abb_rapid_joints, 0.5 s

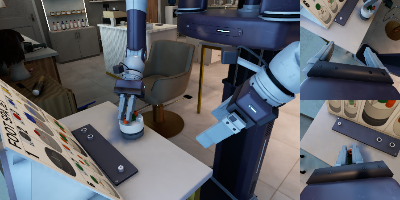R joints -11 34 76 64 143 37 4, 450 -27 936, 48 46 -74, 71 -71 1, 17. L joints 39 28 47 99 72 40 11, 361 258 1033, 30 -55 -78, -87 -49 1, 94. Torso joints 900. Base. Camera 638 500 1281, -42 -78 -46, -87 50 -5
T_ROB_R: MoveAbsJ [-11.3,34.4,75.9,63.7,143.0,37.1,4.4], vmax, fine, tool0;
T_ROB_R: g_MoveTo 17.0;
T_ROB_L: MoveAbsJ [39.1,28.1,46.5,98.8,71.9,40.5,10.6], vmax, fine, tool0;
T_ROB_L: g_MoveTo 93.7;
Set_torso [900.3];
Set_base [0.0,0.0,0.0];

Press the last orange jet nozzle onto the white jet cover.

T_ROB_R: MoveAbsJ [-11.4,35.5,75.7,63.1,143.2,36.1,4.5], vmax, fine, tool0;
T_ROB_R: g_MoveTo 8.0;
T_ROB_L: MoveAbsJ [38.9,27.8,46.4,99.0,71.9,40.4,10.9], vmax, fine, tool0;
Set_torso [899.0];
Set_base [0.2,0.0,0.0];
